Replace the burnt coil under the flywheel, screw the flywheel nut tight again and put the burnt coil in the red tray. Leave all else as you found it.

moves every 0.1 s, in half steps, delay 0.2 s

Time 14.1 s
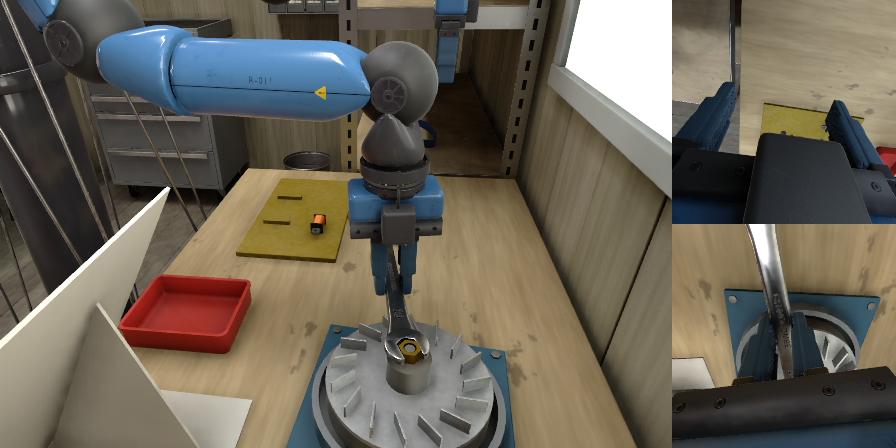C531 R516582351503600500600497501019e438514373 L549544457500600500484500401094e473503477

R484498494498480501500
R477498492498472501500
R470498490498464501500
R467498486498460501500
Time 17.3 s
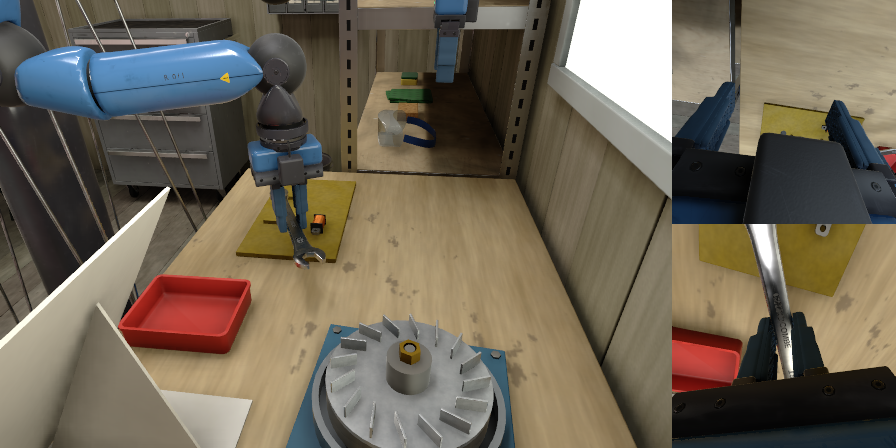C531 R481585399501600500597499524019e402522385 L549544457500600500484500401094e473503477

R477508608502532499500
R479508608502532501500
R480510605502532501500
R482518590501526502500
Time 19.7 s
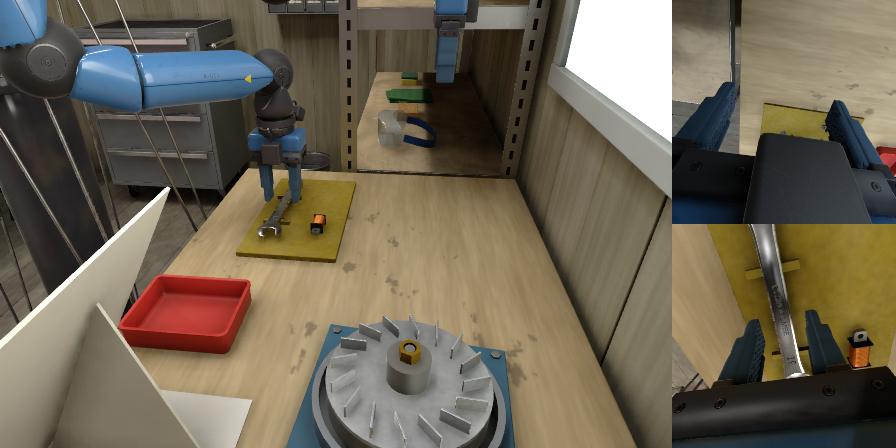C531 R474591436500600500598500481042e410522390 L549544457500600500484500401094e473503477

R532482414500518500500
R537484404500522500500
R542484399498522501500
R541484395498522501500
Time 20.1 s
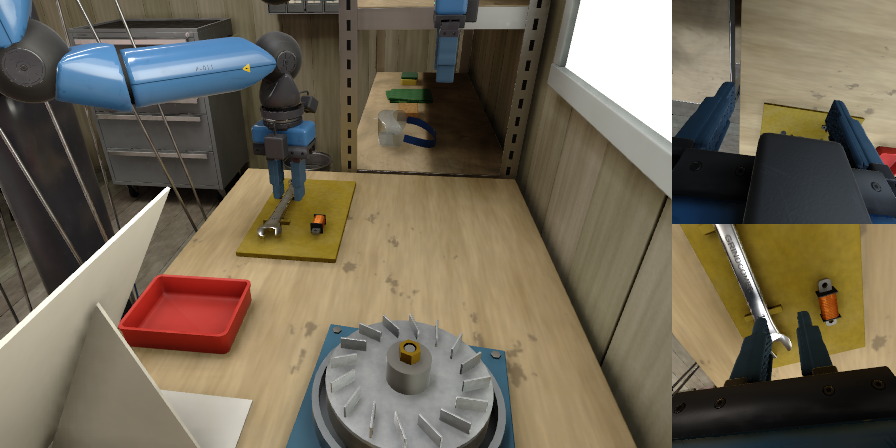C531 R482587417500600501594500467028e407522387 L549544457500600500484500401094e473503477

R541484395498524501500
R541484397498524501500
R541484397498522499500
R540484397498522499500
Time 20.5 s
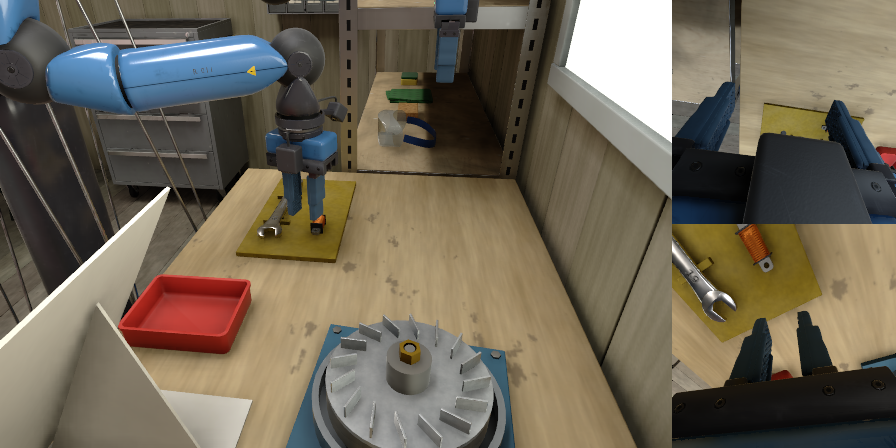C531 R490584397500600501588501452028e411522386 L549544457500600500484500401094e473503477

R541484397498522501500
R541484395498524501500
R541484395498524499500
R541484397498522499500
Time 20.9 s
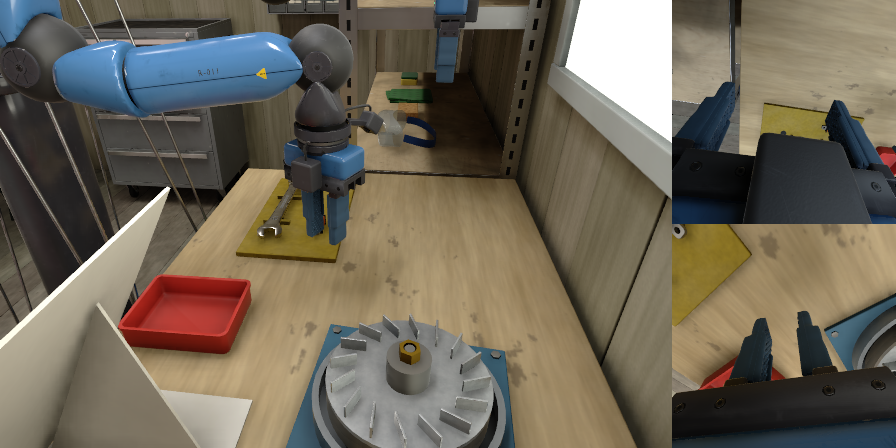C531 R499580371500600501577501436028e419521382 L549544457500600500484500401094e473503477

R541484397498522501500
R541484397500524500500
R541482397500524500500
R541482397498522501500
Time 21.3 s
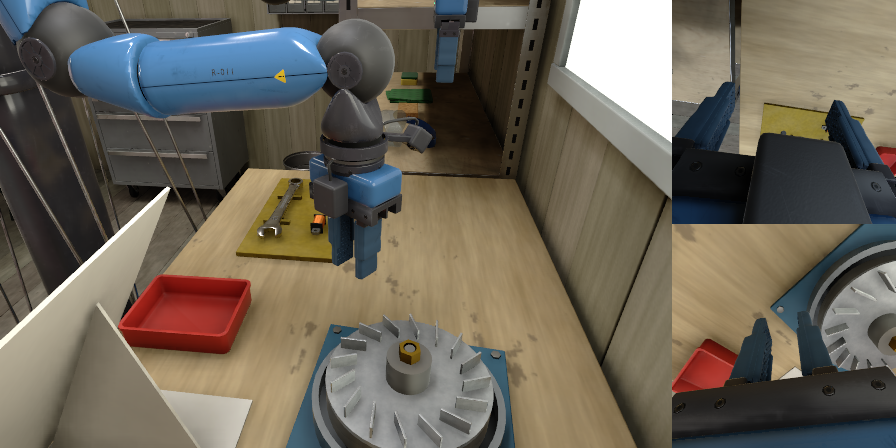C531 R508576348500600501564501424028e431517375 L549544457500600500484500401094e473503477

R537486404498520499500
R533492418498518499500
R524508439500514500500
R513526465500508500500
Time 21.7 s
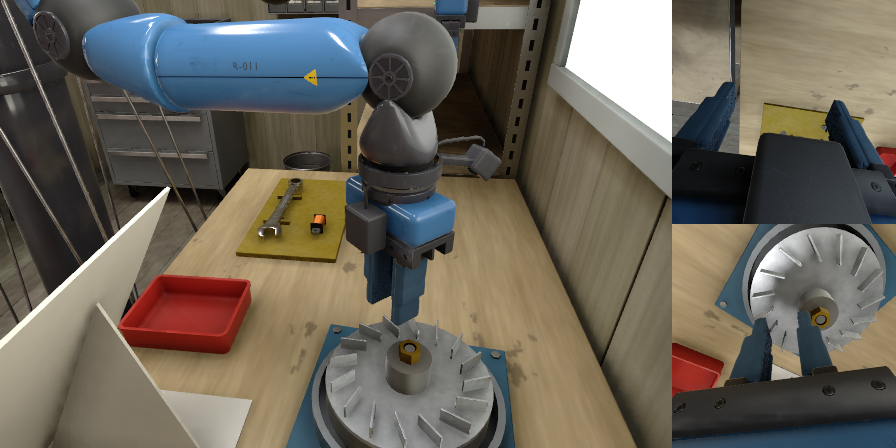C531 R515574330500600500554500416028e443510364 L549544457500600500484500401094e473503477

R504534486
R501530498
R500520500
hold
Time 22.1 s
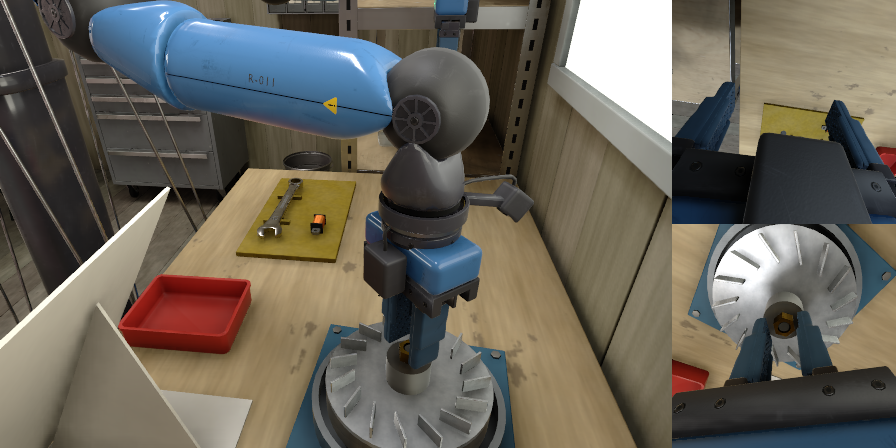C531 R517581325500600501551501414028e448506361 L549544457500600500484500401094e473503477

hold
R499500502500500500472
hold
hold
R500498500
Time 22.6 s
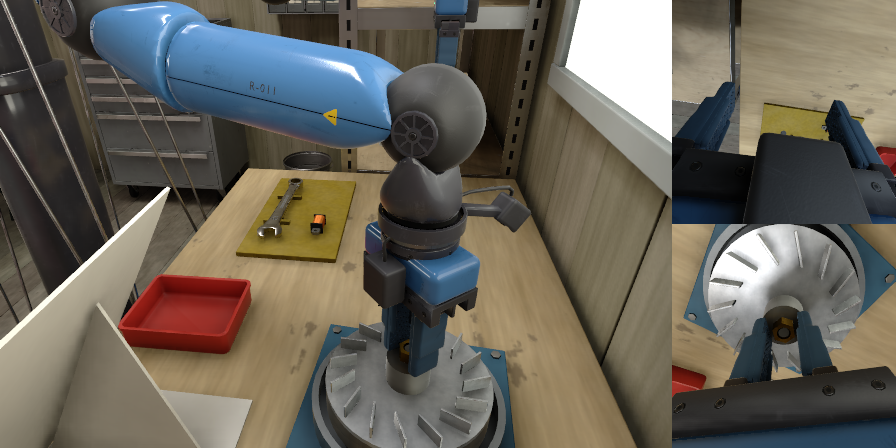C531 R517582325500600500551500414028e448506361 L549544457500600500484500401094e473503477

hold
hold
R498498501500494500500
R500498500500458500500
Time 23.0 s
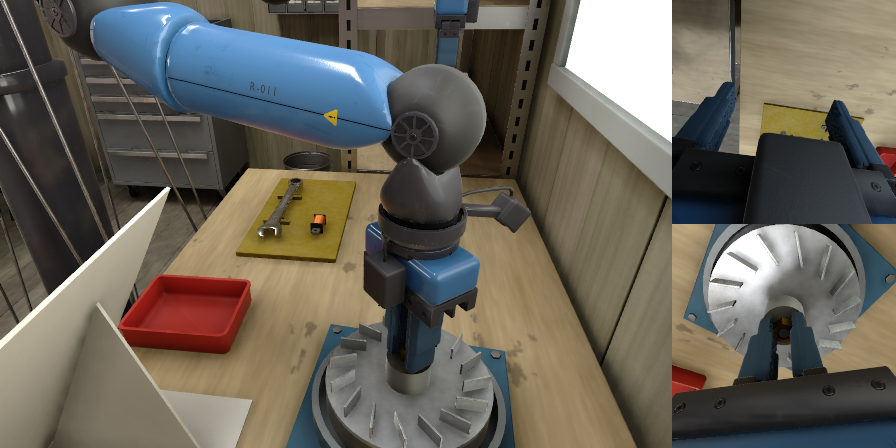C531 R517582325500600500551500414018e448506361 L549544457500600500484500401094e473503477

R500498500500418500500
R500498500500400500500
R500498500500398500500
R500498500500398500500
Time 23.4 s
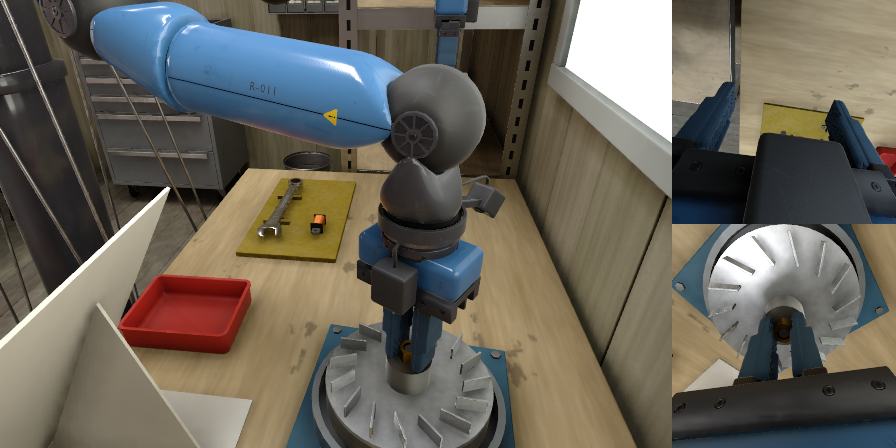C531 R517582325500600500587500450018e448506361 L549544457500600500484500401094e473503477

R500498500500398500500
R500498500500398500500
R500498500500396500500
R500498500500396500500
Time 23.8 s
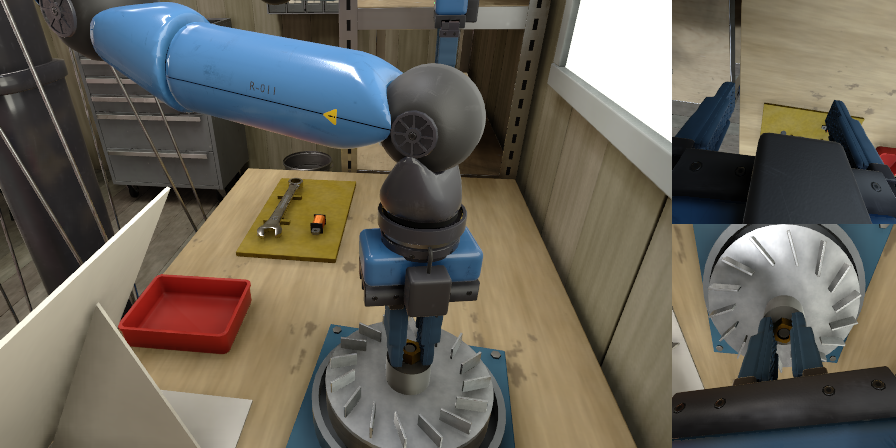C531 R517582325500600500597500525018e448506361 L549544457500600500484500401094e473503477

R500498500500398500500
R500498500500398500500
R500498500500398500500
R500498500500398500500
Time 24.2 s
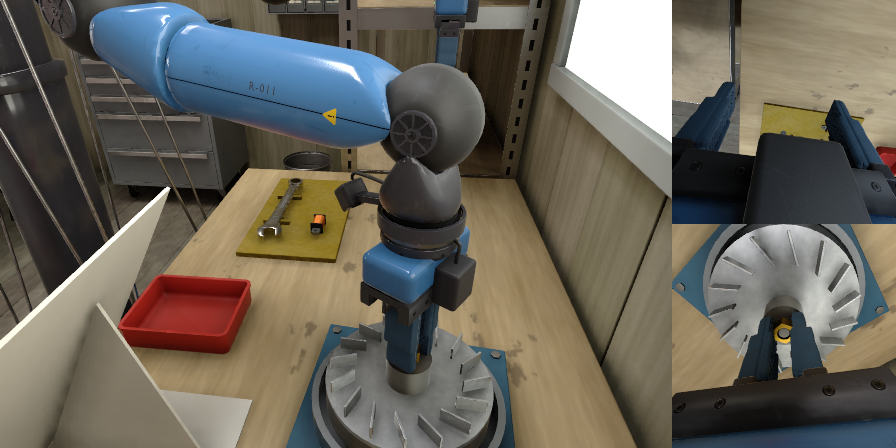C531 R517582325500600500550500586018e448506361 L549544457500600500484500401094e473503477

R500498500500398500500
R500498500500396500500
R500498500500396500500
R501498502500398500500
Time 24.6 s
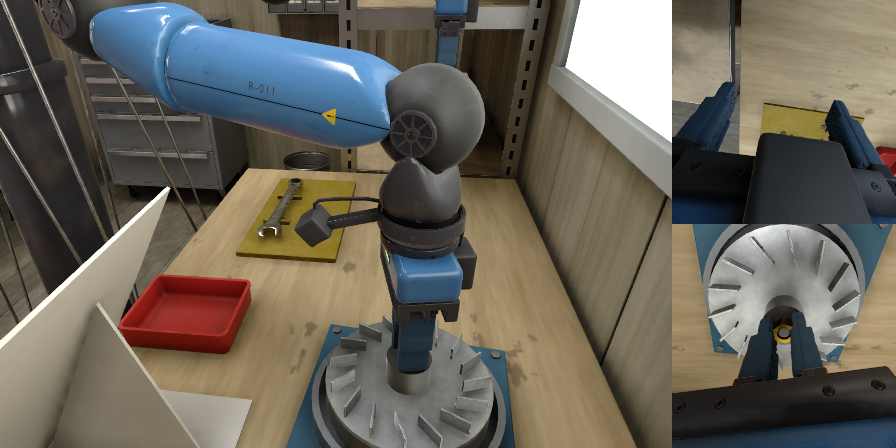C531 R517582325500600500465500594018e448506361 L549544457500600500484500401094e473503477

R501498502500398500500
R501498502500398500500
R500498500500398500500
R500498500500396500500
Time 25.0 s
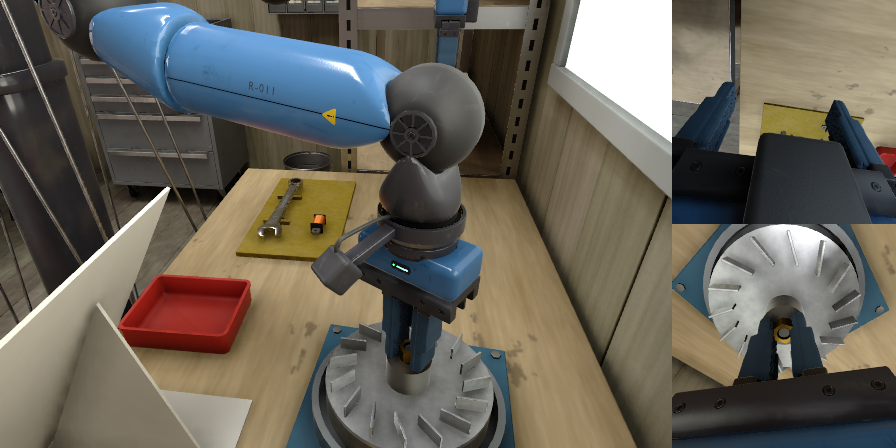C531 R517582325500600500409500542018e448506361 L549544457500600500484500401094e473503477

R501498502500396500500
R501498502500398500500
R501498502500398500500
R501498502500398500500
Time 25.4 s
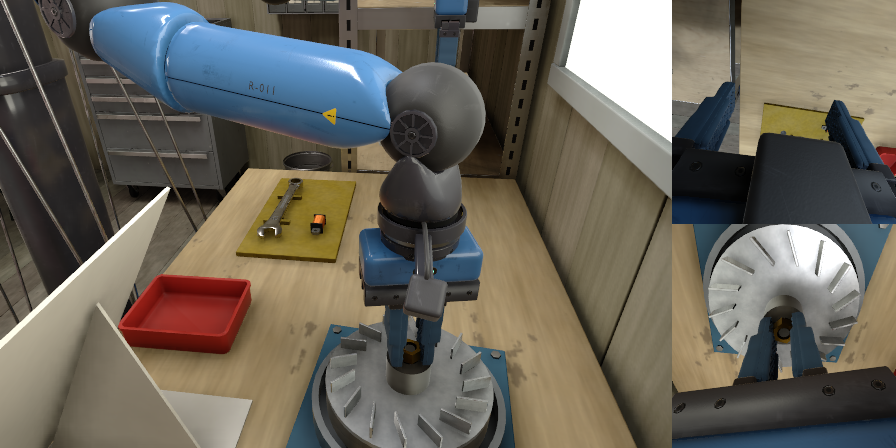C531 R517582325500600500403500475018e448506361 L549544457500600500484500401094e473503477

R501498502500404500500
R498498501500440500500
R498498501500480500500
hold
